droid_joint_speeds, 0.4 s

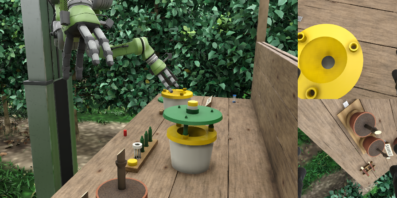R joints 60 2 75 53 127 139 104, 343 -655 353, 19 -32 -93, 76 -56 34, 126, tips 18 -74 147, 18 74 147, -18 74 147, -18 -74 147. L joints -28 -47 68 81 0 -81 149, 490 86 168, 65 8 -76, 11 -99 -1, 126, tips 19 76 145, 18 -81 142, -18 -79 143, -18 78 144. Torso joints 803. Base. Camera 610 -1312 453, -17 95 -25, 98 17 0

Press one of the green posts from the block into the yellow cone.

[0.00, 0.00, 0.00, 0.00, 0.00, 0.00, 0.00, 0.00, 0.000, 0.000, 0.000, 0.000, 0.000, 0.000, 0.000, 0.000, 0.000, 0.000, 0.000, 0.000, -0.43, 0.19, 0.07, -0.15, 0.30, -0.05, -0.42, 0.06, 0.000, -0.011, 0.000, 0.000, 0.025, 0.000, 0.000, 0.033, 0.000, 0.000, -0.035, 0.001, 0.000, 0.000, 0.000, 0.000]
